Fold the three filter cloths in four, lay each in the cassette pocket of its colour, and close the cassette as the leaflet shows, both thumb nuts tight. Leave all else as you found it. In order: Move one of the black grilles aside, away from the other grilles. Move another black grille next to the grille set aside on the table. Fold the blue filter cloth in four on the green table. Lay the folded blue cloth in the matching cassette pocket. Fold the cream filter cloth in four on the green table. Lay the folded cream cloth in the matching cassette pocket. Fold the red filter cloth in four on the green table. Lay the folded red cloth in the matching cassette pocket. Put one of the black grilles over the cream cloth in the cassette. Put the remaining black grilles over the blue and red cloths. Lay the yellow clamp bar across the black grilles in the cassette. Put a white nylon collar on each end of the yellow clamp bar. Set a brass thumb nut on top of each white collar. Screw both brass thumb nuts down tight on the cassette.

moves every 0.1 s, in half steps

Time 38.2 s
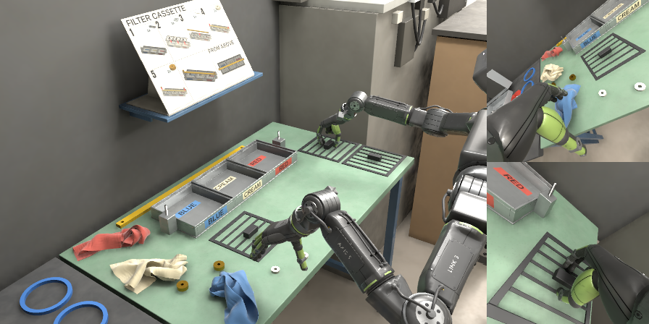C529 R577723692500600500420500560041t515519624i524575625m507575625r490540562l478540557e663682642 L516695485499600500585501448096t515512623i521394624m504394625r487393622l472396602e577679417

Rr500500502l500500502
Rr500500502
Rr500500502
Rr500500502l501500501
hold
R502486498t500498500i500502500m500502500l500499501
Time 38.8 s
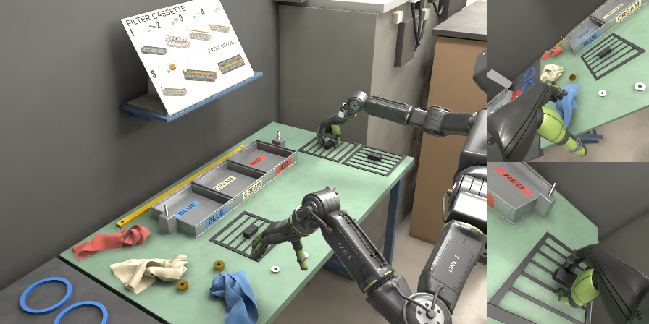C529 R577723692500600500420500560041t515518624i524575625m507575625r490540566l479540559e663682642 L516695485499600500585501448096t515512623i521394624m504394625r487393622l472396602e577679417

R504464494
R506448494t500496500i500504500m500504500
R505444492
R507448480500496500500t500497500i500503500m500503500l501500500
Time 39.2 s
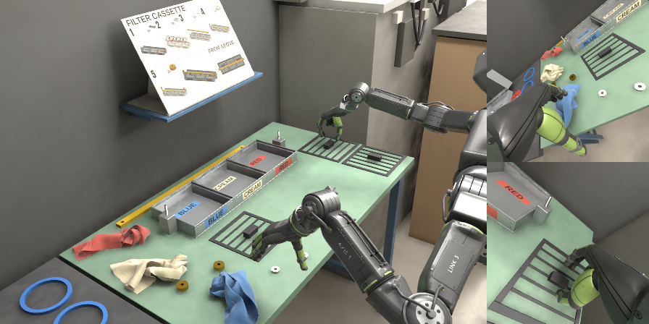C529 R578712690500600500420500560049t515515624i524579625m507579625r490540566l478539560e664679643 L516695485499600500585501448096t515512623i521394624m504394625r487393622l472396602e577679417

R505456456500490500500
R506464437500486498500t500498500i500502500m500502500
R506466433500486498500
R504464434498486500500t500498500i500502500m499502500
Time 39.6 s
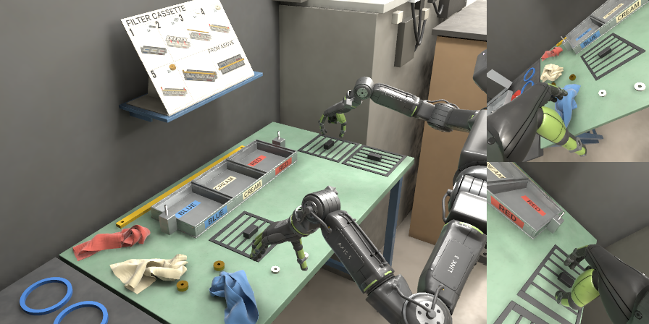C529 R578705677500600501414500552053t515513624i524581625m507581625r490540566l479539560e669678644 L516695485499600500585501448096t515512623i521394624m504394625r487393622l472396602e577679417

R504464434498486500500
R506464433498486500500t500498500i500502500m500502500
R506464433500486500500
R506464433500486500500t500497500i500502500m500502500
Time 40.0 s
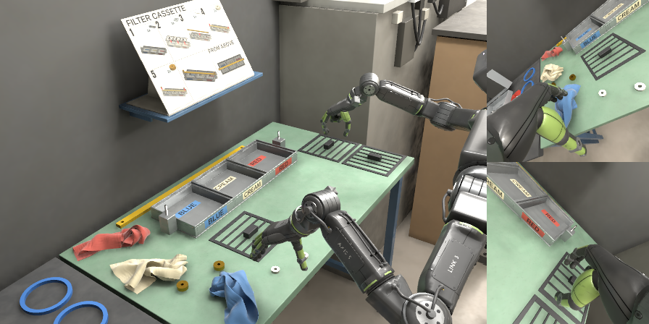C529 R579697663500600501410500543057t515511624i524583625m506583625r490540566l479539560e671677645 L516695485499600500585501448096t515512623i521394624m504394625r487393622l472396602e577679417

R504464434498484500500
R503472450498488500500
R502484476
hold
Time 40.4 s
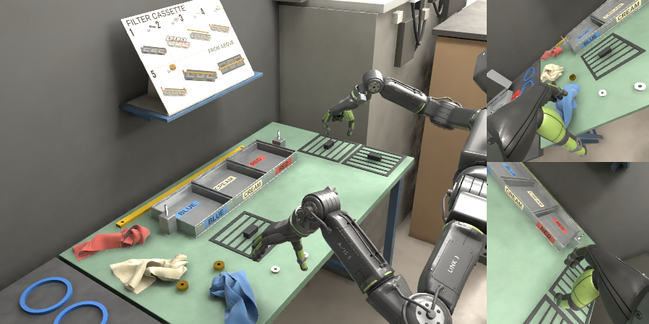C529 R579693654500600500407500537060t515509624i524584625m506584625r490540566l479539560e671676645 L516695485500600500585501448096t515512623i521394624m504394625r487393622l472396602e577679417

hold
hold
Lm500501500
Li498500500m500515500r500508501l500501501
Li496500500m500547485r500538496l502520507
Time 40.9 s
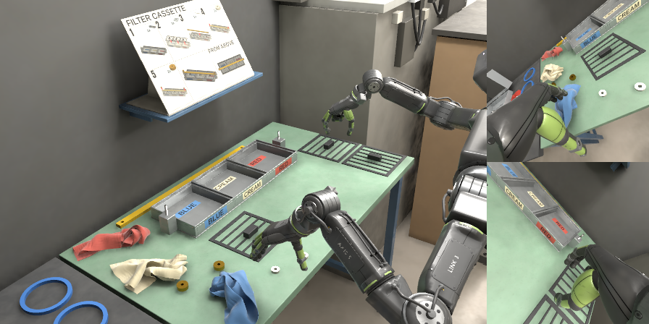C529 R579693655500600500407500536060t515509624i524584625m506584625r490540566l479539560e671676645 L516695485499600500585501448096t515512623i521394624m504398625r487395622l472396602e577679417

Li495500500m501555465r502563471l505552498
Lm502542453r502554450l507563471
Li498500500m502518464r502527451l505542452
Lr501505473l502514464
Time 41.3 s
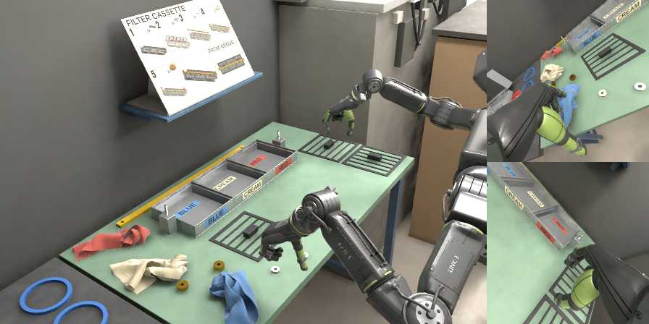C529 R579693655500600500407500537060t515509624i524584625m506584625r490540566l479539560e671676645 L516695485499600500585501448072t515512623i516396624m506455580r489460576l479462578e577679417

Ll500499482
Lr501500498l500499496
L496500504500508500500t500496501i500504501m500500499r500499498l501499496
L487508513500520500500t500486504i500514504m500500497r500500497l501500497
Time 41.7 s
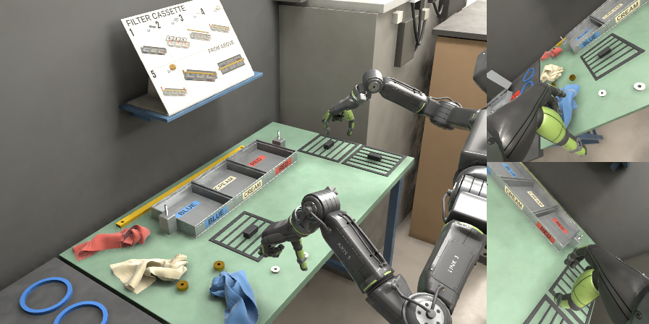C529 R579693655500600500407500537060t515509624i524584625m506584625r490540566l479539560e671676645 L516695486500600500584501446070t515511623i516396624m506457575r490460567l478461561e577679417

L479512517500530500500t500495501i500504501m500500499r500500499l500500499
L475514520500534500500m500500501
L475514520500534502500t500501500i500499500m500500501
L477514520502532502500t500485502i500513502m500500499r500499498l501499498
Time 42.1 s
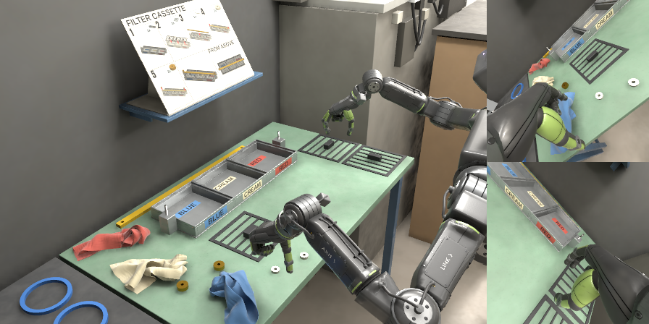C529 R579693655500600500407500537060t515509624i524584625m506584625r490540566l479539560e671676645 L510698490499600500569500427061t515506625i516404627m506457574r490460566l478461560e573680420

L479514519500532500500t500496500i499499499m500500501r500499500l501500500
L477514520500532500500t500500499m500500501r500500501
L477512520500532500500t500505498i500494498
L477514520500534500500t500500499i500500499
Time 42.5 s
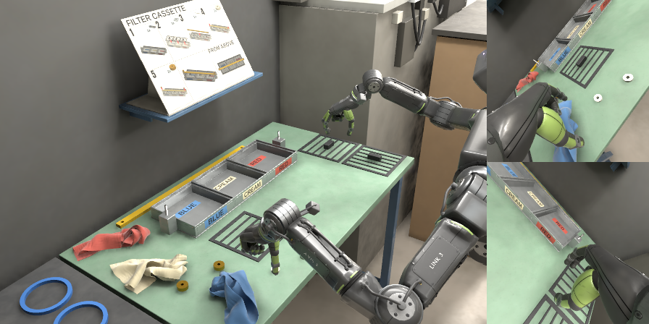C529 R579693655500600500407500537060t515509624i524584625m506584625r490540566l479539560e671676645 L505702494500600500549500413056t515501625i515404626m506457575r490460566l479461560e567683428

L477514520500534500500t500497500i500508500
L477514520500532500500t500496500i500503500
L477512520500532500500t500496500i500503500
L477512520500534500500t500496500i500503500
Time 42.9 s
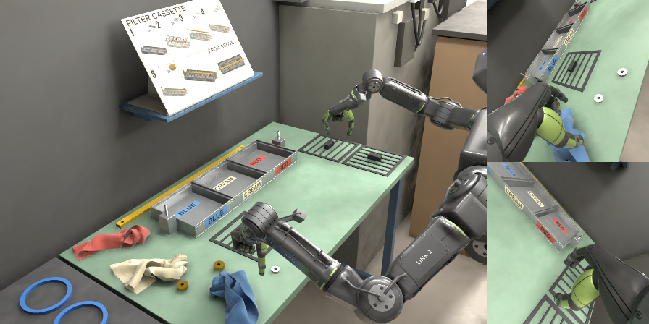C529 R579693655500600500407500537060t515509624i524584625m506584625r490540566l479539560e671676645 L499705499500600500526500403049t515497625i515409626m506457575r490460566l479461560e561685438

L477512520500534502500t500499500i500501500
L477514520500532502500t500488500i500512500m500500498r500500498l500500498
L477514520500532500500t500497500i500502500m500500499r499500500l500500499
L477512520500532500500t500491500i500508500l500499500
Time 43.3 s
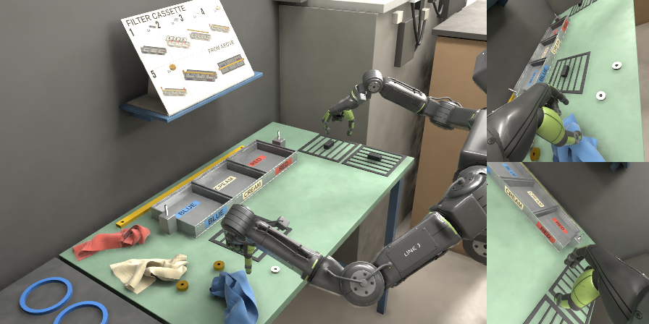C529 R579693655500600500407500537060t515509624i524584625m506584625r490540566l479539560e671676645 L494709503500600500501500400037t515489625i515418626m506457573r490460565l479461559e555683449

L477512520500532500500t500491499i501508499r500499500l500499500
L477512520500534500500t500498500i500503500m500500501r500500501l500500501
L483508515500526502500t500498500i500504500
L494502506500512502500t500495499i500507499r500501500l500501500
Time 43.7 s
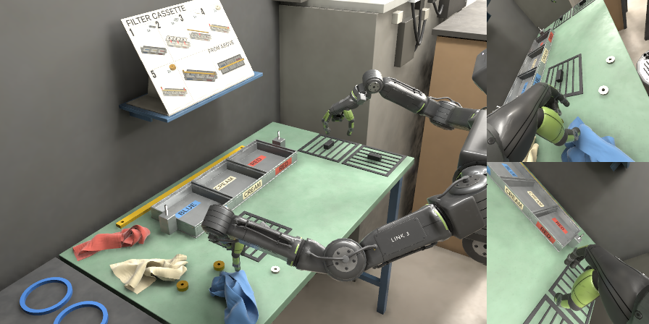C529 R579693655500600500407500537060t515509624i524584625m506584625r490540566l479539560e671676645 L489711507501600501479501402030t515484624i515422626m506457574r490460566l479461559e549678462

Lt501479496i502522495m500500497r500500497l500500498
L502498498t500496499i500505499m500499500r500500499l501500500
R502498498 Lt499504501i499493501m500500501r500499501
Lt499510502
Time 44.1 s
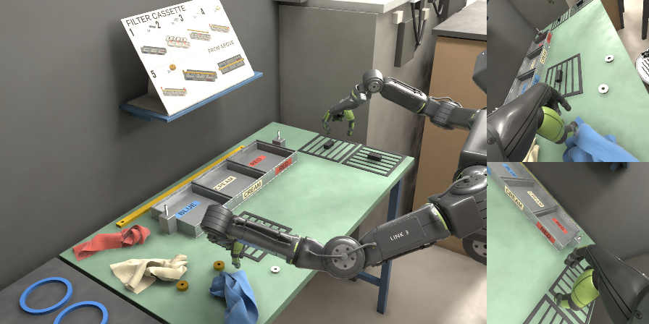C529 R579693655500600500407500537060t515509624i524584625m506584625r490540566l479539560e671676645 L488712507500600500477500403018t515476623i516431624m506456574r490460565l479461559e548677462

Lr500500501
L502496500
L504494500
hold
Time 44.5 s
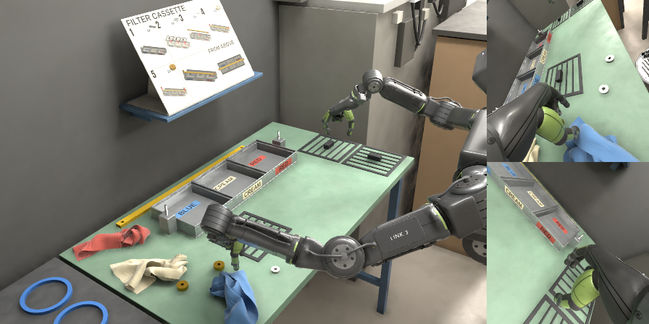C529 R579693655500600500407500537060t515509624i524584625m506584625r490540566l479539560e671676645 L488711508500600500477500403026t515482624i515425625m506457574r490460566l479461560e548677462

hold
hold
L502504500502510506500t500496500i500503500
L502510500505520512500t501492499i501507499m500500498r500500498l500500498
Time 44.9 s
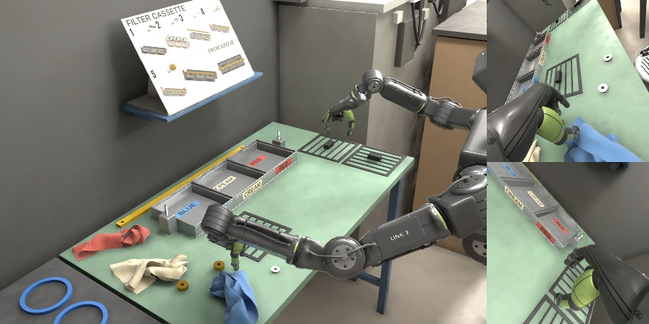C529 R579693655500600500407500537060t515509624i524584625m506584625r490540566l479539560e671676645 L488712508497600502472501404024t515480624i515426625m506457574r490460566l479461560e549678462

L500514500505522512500t500497500i500503500m500500499r500500499l500500499
L500514500505522512500t501492499i501507499m500500498r500500498l500500498
L500514500505524514500t500499500i500501500m500500501r500500501l500500501
L500514500505524514500t500494499i500506499m500500499r500499499l500500499
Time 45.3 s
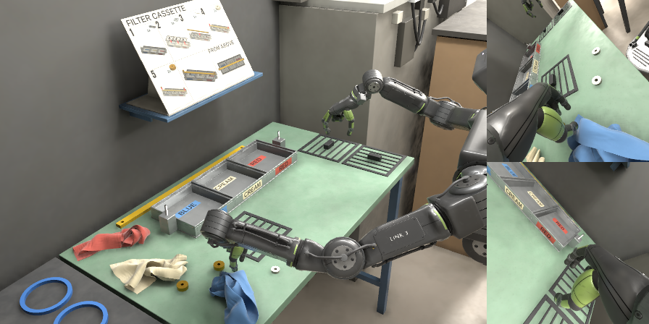C529 R579693655500600500407500537060t515509624i524584625m506584625r490540566l479539560e671676645 L487716508488599506456501410015t515474624i516431625m506457573r490460565l479461559e549679463

L500514500507524512500t500501500i499500500m500500501r500500501l500500501
L500514500507522512500t500494499i500506499m500500499r500500499l500500499
L500512500t500504501i500498501m500500502r500500501l500500501
L502512498500504502500t500503501r500500501
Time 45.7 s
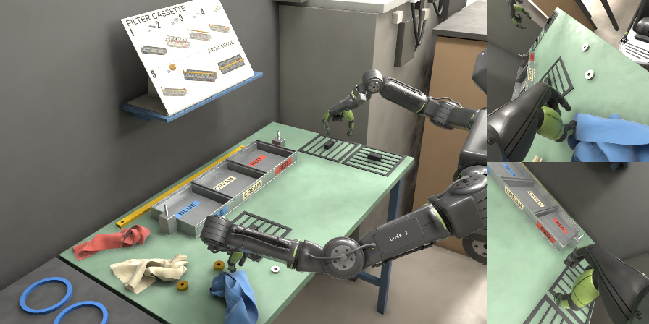C529 R579693655500600500407500537060t515509624i524584625m506584625r490540566l479539560e671676645 L487719508483598512445500416012t515472624i516433625m506457573r490460565l478461559e549679464

L502512498
L502514498
L502514498
L500512496
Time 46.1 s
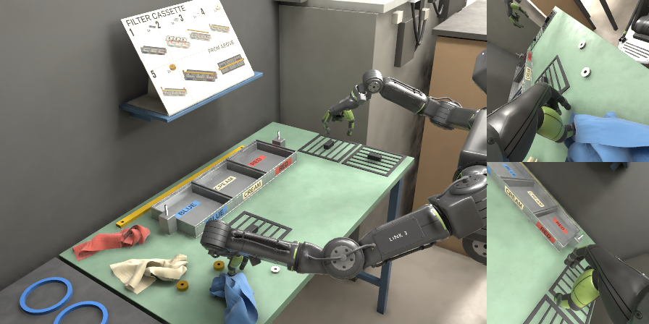C529 R579693655500600500407500537060t515509624i524584625m506584625r490540566l479539560e671676645 L487722508483598512445500416016t515475624i516431625m506457574r490460566l478461559e549680464

hold
hold
L504498500
hold
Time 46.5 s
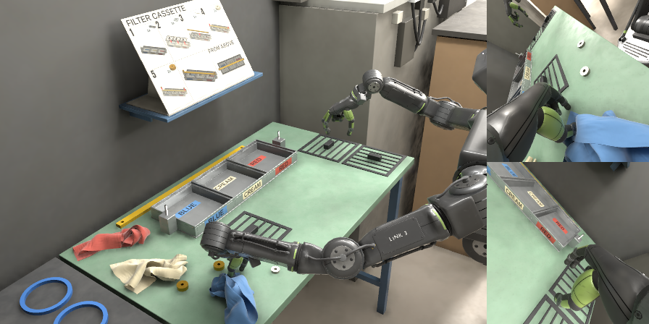C529 R579693655500600500407500537060t515509624i524584625m506584625r490540566l479539560e671676645 L486723508483598511445500416016t515475624i516431625m506457574r490460566l478461559e549680465

hold
L502500498
L500502498t500501500
L500504498
L502506496i499500500
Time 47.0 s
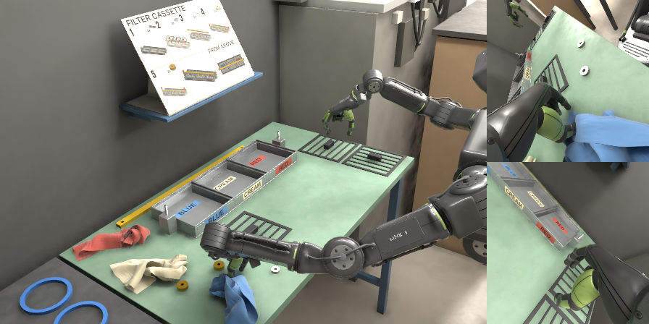C529 R579693655500600500407500537060t515509624i524584625m506584625r490540566l479539560e671676645 L486723508483598512445500417016t515475624i515431625m506457575r490460566l478461559e549680465

hold
Lt500501500
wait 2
L500504498t501497500i501504500m500500499
Lt501491498i501510498m500500498r500500498l501500498
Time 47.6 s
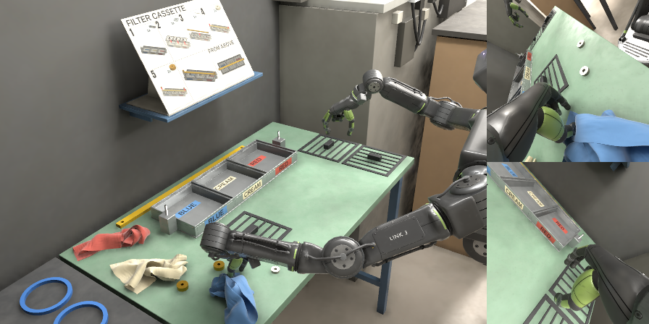C529 R579693655500600500407500537060t515509624i524584625m506584625r490540566l479539560e671676645 L486723507483598512445501417015t515474624i515431625m506457574r490460566l478461559e549680465

L502502500t501484496i502516496m500500497r500500497
Lt501484496i502516495m500500497r500500497l501499497
Li502510497m500500497r500500497
Lt500500501i500500501m500500497r500500497l501500498
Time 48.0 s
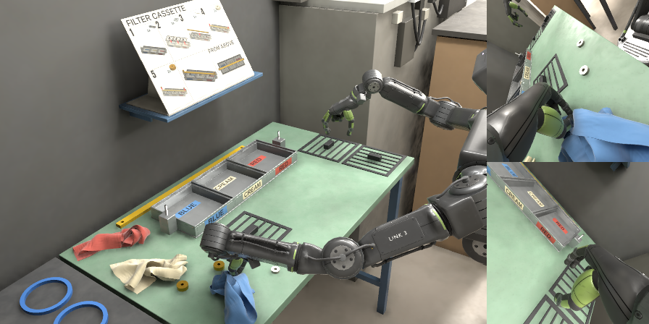C529 R579693655500600500407500536060t515509624i524584625m506584625r490540566l479539560e671676645 L486724507483598511445500416000t516459621i517447621m507457570r490460562l479460556e549680465

Lt500505502i499495502m500500497r500500497l500500498
Lt500504502i499496502m500500497r500500497l500500498
Lt500502501i499499501m500500497l500500498
Lm500500497r500499498l500499498
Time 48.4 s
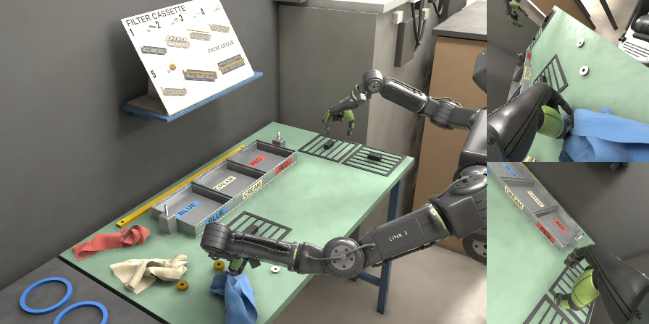C529 R579693655500600500407500537060t515509624i524584625m506584625r490540566l479539560e671676645 L486724507483598512445500416000t515462622i516444623m507457566r490460559l479460553e549680465

Lt500497500i500503500
Lt501495499i501505499m500499498r500499498l500499498
Lt501493498i501507498m500499498
Lt501492497i501508497r499499499l500499499
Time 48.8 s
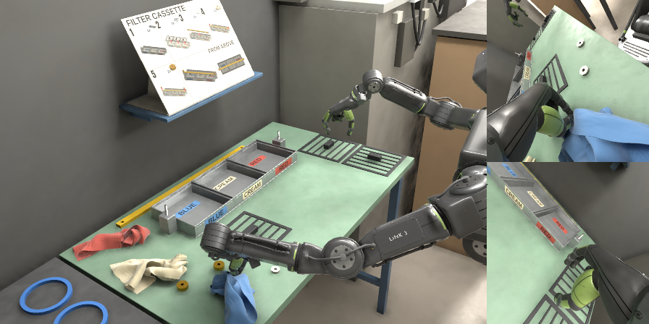C529 R579693655500600500407500537060t515509624i524584625m506584625r490540566l479539560e671676645 L486724507483598511445500416000t516458622i517448623m507456564r490459557l478459551e549680465

Lt501492497i501507497m500499499r499499499
Lt500498500i500502500
Lt500501501i500500501r500498499
hold
Lt501496499i501503499
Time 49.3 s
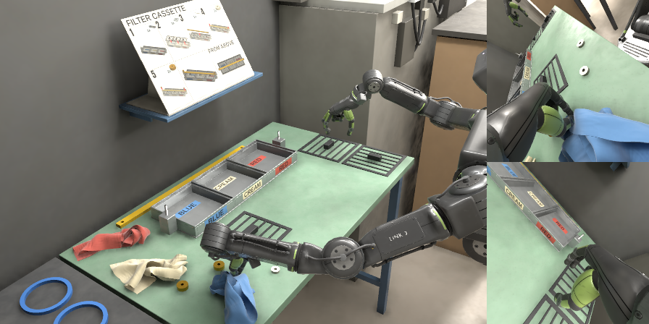C529 R579693655500600500407500537060t515509624i524584625m506584625r490540566l479539560e671676645 L486723507483598512445500416000t515459623i517448624m507455563r490457556l478458551e549680465

Lt501493498i501505498
Lt501492497i501507497
Lt501491497i501508497
Lt501490496i501510496
Lt502489496i502510496
hold
L502494498i502510496
L502488498i502511495
L502480496
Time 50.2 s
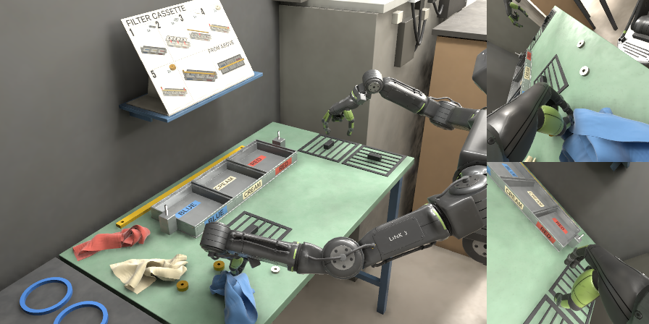C529 R579693655500600500407500537060t515509624i524584625m506584625r490540566l479539560e671676645 L486723507483598511445500416000t515458622i518448624m507455563r490457556l478458551e549680465

L502476496t501494498i500506497
L502478498t501496499i500505498
L504478498t501494498i500506498
L504474494502496498500t500500502i499499502m499501511r500503510l501503508
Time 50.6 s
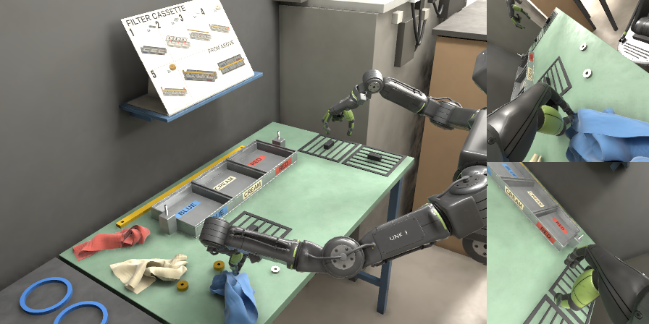C529 R579693655500600500407500537060t515509624i524584625m506584625r490540566l479539560e671676645 L486719507483598511445500416000t515458623i517448624m507455563r490457556l478458551e549679464

L501464488504490496500
L499458484503486492500t500499501i500502501
L501456484503484492500t501496499i501505499
L501460486503486492500t501489496i502512496m500500498r500500498l500499499
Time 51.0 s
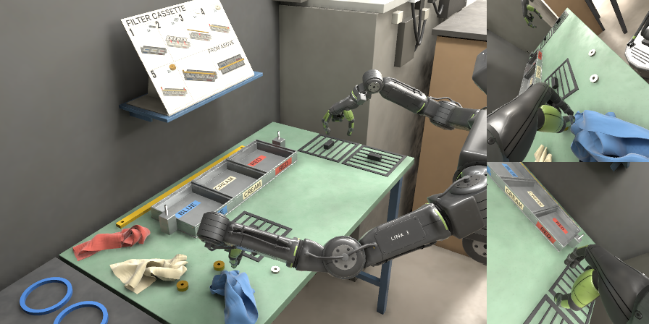C529 R579693655500600500407500537060t515509624i524584625m506584625r490540566l479539560e671676645 L486710504487598512453505412000t515459625i516447626m506456574r490460566l479461559e548677461

L501476492t501487496i502514495m500500497r500500497l501500497
Lt501495498i501505498r500500497l501500497
Lt501496499i501504499m500500497r500500497l501500498
L502498500t501497499i501501499
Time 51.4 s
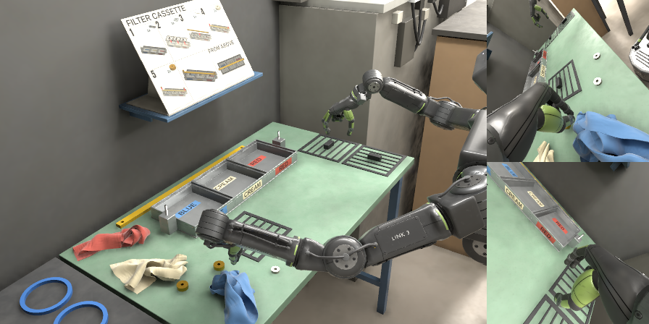C529 R579693655500600500407500537060t515509624i524584625m506584625r490540566l479539560e671676645 L486708503488598513456507410000t514458624i517448626m506456570r490460562l479461556e548675461

Lt500508502i500490502m500501508l500499499
Lt500525503i501468503m499492534r500500501
Lt498540501i504456501m499465551r500500502l500500502
Lt501544497i506455496m500441543r500500504l500501503
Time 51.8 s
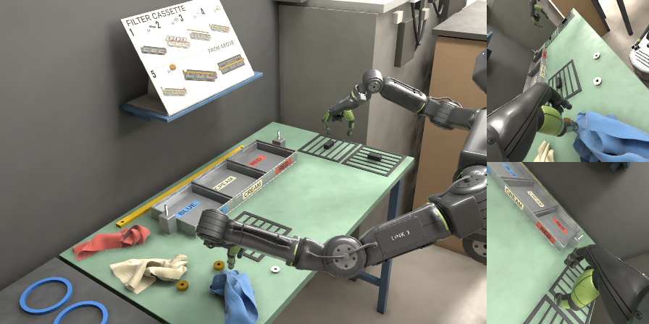C529 R579693655500600500407500537060t515509624i524584625m506584625r490540566l479539560e671676645 L486708503488598513456507410031t514480627i518420629m505449604r490460562l479460556e548675461

Lt501532496i506474495m501447522r500499503
Lr500500502l500500502
Lm501488500r500500501
Ll500500501
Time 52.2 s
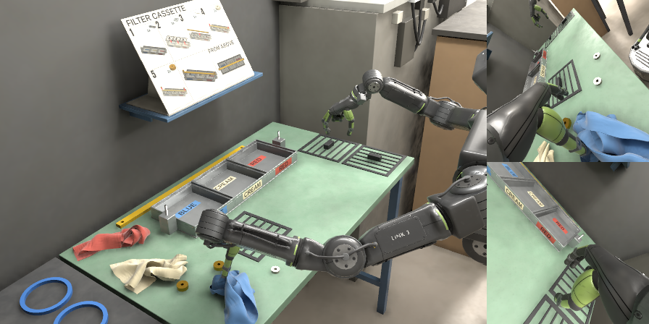C529 R579693655500600500407500537060t515509624i524584625m506584625r490540566l479539560e671676645 L486708503488598513456507410096t515512623i524395624m506396626r490460565l479461559e548675461

L503494488498494498500t500494501i500506501m500504499
L504486464495482492500m500504499
L502480446491472491500t500492501i500508501m500512500
L502478440491470489500t500494500i500506500m500506500
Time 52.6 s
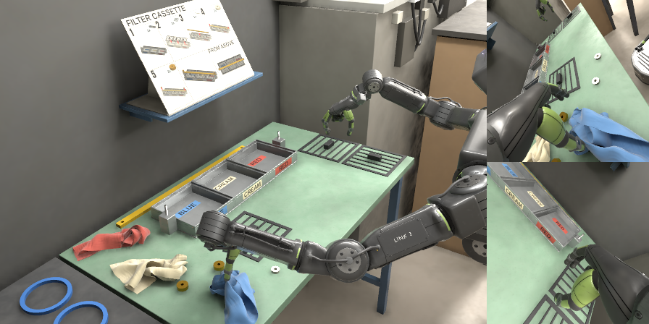C529 R579693655500600500407500537060t515509624i524584625m506584625r490540566l479539560e671676645 L486706496492599508467505406090t515505624i524401625m506400625r490460566l479461559e549675456

L502478440491470489500t500488500i500512500m500513500
L502480440489470489500t500488500i500511500m500511500
L502486440491474491500t500495500i500501500m500503500
L502500438496480494500t500494500i500502500m500503500
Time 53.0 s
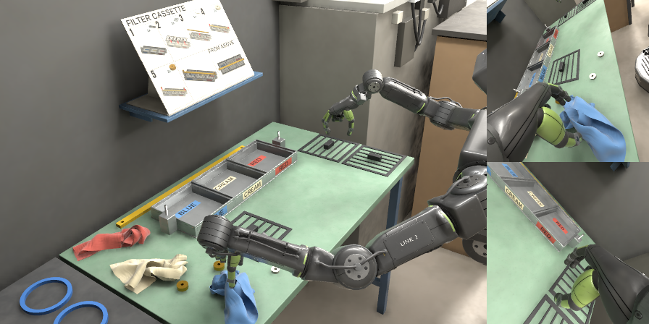C529 R579693655500600500407500537060t515509624i524584625m506584625r490540566l479539560e671676645 L486702482499600500488500401066t515493624i524413626m506413625r490460566l479461559e551673449

L504514438500482498500t500497500i500503500m500504500
L504518438500484500500t500496500i500504500
L504516436500486500500t500496500i500505500m500505500
L504516438500486500500t500496500i500505500m500505500
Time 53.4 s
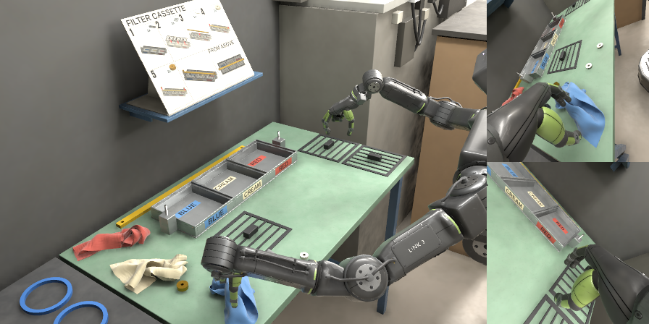C529 R579693654500600500407500537060t515509624i524584625m506584625r490540566l479539560e671676645 L486706469500600500501500400058t515490624i524415626m506417625r490460566l479461559e555674441

L503512450500488500500t500496500
L502504474t500498500i500501500m500501500
L502500496498498502500t500492499i500503499m500504499r500500499l500500499
L502498502t500498500i500502500m500501500r500500501l501500500
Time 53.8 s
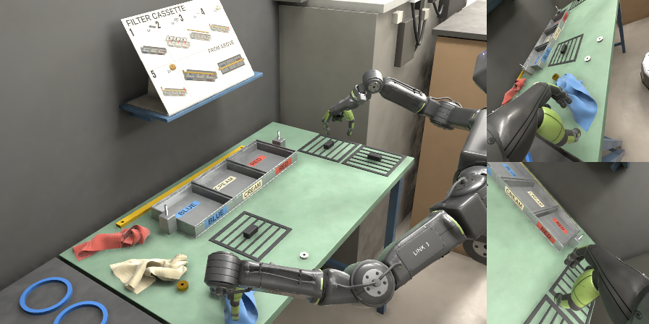C529 R579693654500600500407500537060t515509624i524584625m506584625r490540566l479539560e671676645 L486708462500600500506500400050t515485624i524420625m506421625r490460566l479461559e557675438

Lt500501500i500501500
L504502500500504500500t500500501i500501500m500500501r500500501l500500501
L506512502500514500500t500494500i500503500m500503500r500500499l500500499
L504520506500522500500t500498500i500501500m500501500r500500499l500500501
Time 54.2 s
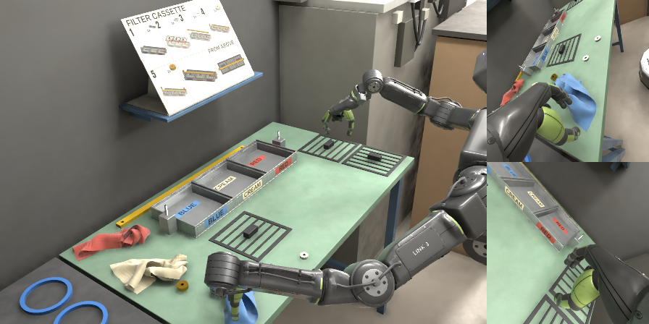C529 R579693654500600500407500536060t515509624i524584625m506584625r490540566l479539560e671676645 L487709462500600500502500400045t515482625i523422625m506422625r490460566l479461559e556675439

L504524506500524500500t501488498i500506500m500506499r500500498l500500499
L504524506500522500500t500498500i500501500m500501500r500500501l500500501
L506524504500522500500t501489498i500505499m500505499r500500499l500500499
L506520504500520500500t499504500i500501500m500501500r500500501l500500501
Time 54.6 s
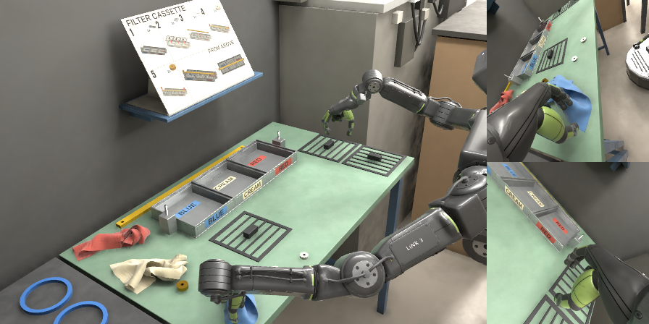C529 R579693654500600500407500537060t515509624i524584625m506584625r490540566l479539560e671676645 L487715463500600500485500401034t516475624i523426625m506426625r490460566l479461559e553673445

L504516502
L502514500t499507501
L502514500
L504514500
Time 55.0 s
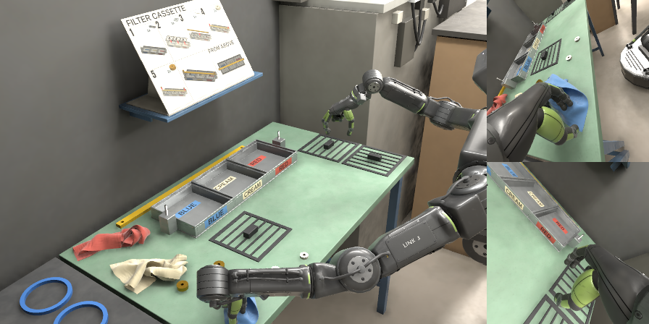C529 R579693654500600500407500537060t515509624i524584625m506584625r490540566l479539560e671676645 L487719463500600500480500402037t515479624i524427625m506427625r490460566l478461560e552673447

L504514500
L502512500
L502514502
L504510502
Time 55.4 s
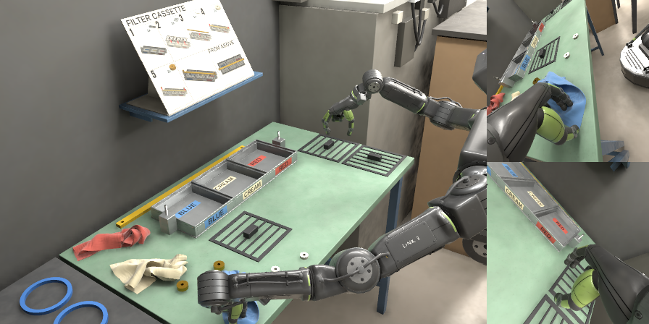C529 R579693654500600500407500537060t515509624i524584625m506584625r490540566l479539560e671676645 L487723463500600500480500402038t515480624i524427625m506427625r490460566l478461560e552674448

L504504500
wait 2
Lm501499500
Lt500498500i500502500m501501500
Lt501491499i500503500m500503500r500500499l500500499
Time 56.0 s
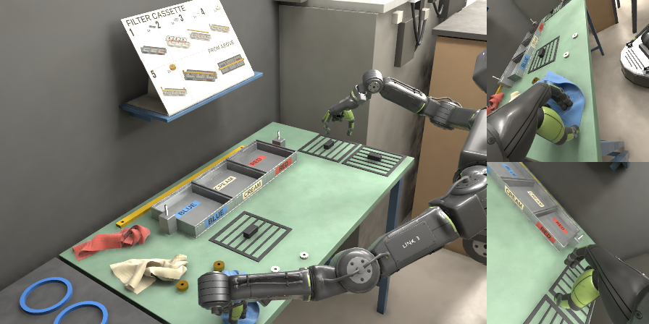C529 R579693655500600500407500537060t515509624i524584625m506584625r490540566l479539560e671676645 L487723463500600500480500402038t515480624i523427625m507427625r490460566l478461560e552674448

Lt502482496i499508498m499508498r500500497l501500497
Lt502476494i499511498m499511497
Lt501483495i499510498r500500497l501499497
Lt500492498m500505499r500500497l501500497
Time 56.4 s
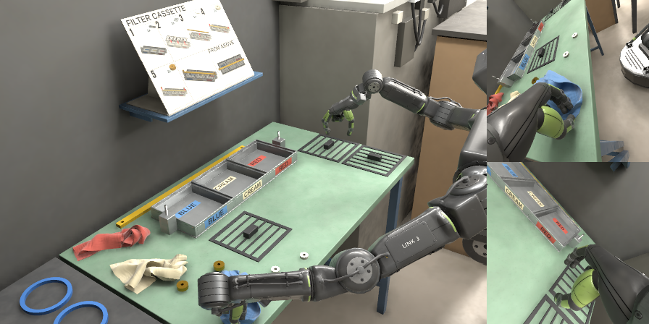C529 R579693654500600500407500537060t515509624i524584625m506584625r490540566l479539560e671676645 L487724463500600500480500402005t517457619i522438623m506438622r490460563l479461557e552674448

Lt500501501i500502500r500500497l501500498
Lt499506503i501499501m500500501r500500497l500500498
Li501499501m500500502r500500497l500500498
Ll500500498
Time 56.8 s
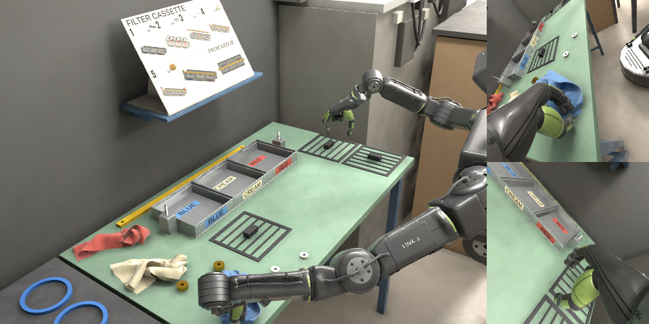C529 R579693654500600500407500536060t515509624i524584625m506584625r490540566l479539560e671676645 L487724463500600500480500402006t516460621i523439624m506439623r491460559l479461554e552674448

Lt500501501i500501501m500501501r499499498l500499498
Lt500495499i500504500m500503499
Lt501493498i499505499m500505498
Lt502485494i499508497m500508497r500498499l500499499
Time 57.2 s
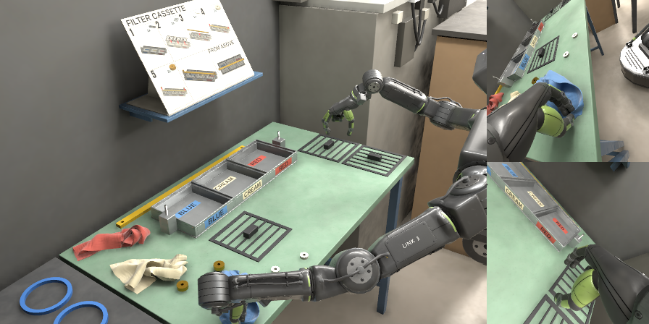C529 R579693654500600500407500537060t515509624i524584625m506584625r490540566l479539560e671676645 L487724463500600500480500402000t516457621i523442624m506443623r490459557l479460552e552674448

Lt502486494i499508497m500508497
Lt502485493i499509497m500507497l500499499
Lt502484493m499508497r500499499
Li498510497
Lt502483493m499508497
Li498511496m500509496
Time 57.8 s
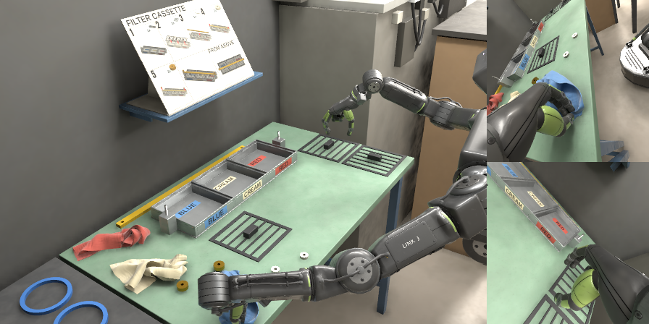C529 R579693654500600500407500537060t515509624i524584625m506584625r490540566l479539560e671676645 L487724463500600500480500402000t516456621i523443624m505444623r490457556l478458551e552674448

Lt502482492
Li499512496m500510496
hold
Lt502482491
Lt503481491i497512495m500510495
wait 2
